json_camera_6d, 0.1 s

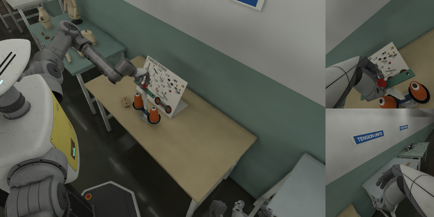R 226 253 508, 28 -13 95, 93 28 -24, 36, tips 14 24 134, 26 77 136, 7 77 135, -11 43 71. L -117 -143 1247, 0 64 77, -65 58 -49, 21, tips 15 -32 134, 26 -68 135, 6 -69 135, -11 -46 61. Base. Camera 1192, 0 -64 -77
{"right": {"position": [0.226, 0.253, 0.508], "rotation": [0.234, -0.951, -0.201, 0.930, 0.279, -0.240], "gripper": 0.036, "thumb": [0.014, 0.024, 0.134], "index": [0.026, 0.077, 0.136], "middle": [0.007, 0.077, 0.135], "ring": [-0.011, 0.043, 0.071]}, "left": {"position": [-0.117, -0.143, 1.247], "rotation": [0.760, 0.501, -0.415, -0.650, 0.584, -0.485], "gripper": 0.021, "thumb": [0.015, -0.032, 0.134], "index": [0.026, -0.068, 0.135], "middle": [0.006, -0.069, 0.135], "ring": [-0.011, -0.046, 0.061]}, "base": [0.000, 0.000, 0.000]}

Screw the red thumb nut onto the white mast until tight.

{"right": {"position": [0.227, 0.253, 0.508], "rotation": [0.235, -0.951, -0.199, 0.930, 0.280, -0.240], "gripper": 0.036, "thumb": [0.014, 0.024, 0.134], "index": [0.026, 0.077, 0.136], "middle": [0.007, 0.076, 0.135], "ring": [-0.011, 0.043, 0.071]}, "left": {"position": [-0.117, -0.143, 1.246], "rotation": [0.371, 0.707, -0.602, -0.929, 0.288, -0.234], "gripper": 0.006, "thumb": [0.019, -0.067, 0.118], "index": [0.023, -0.050, 0.128], "middle": [0.006, -0.052, 0.127], "ring": [-0.011, -0.046, 0.060]}, "base": [0.000, 0.000, 0.000]}
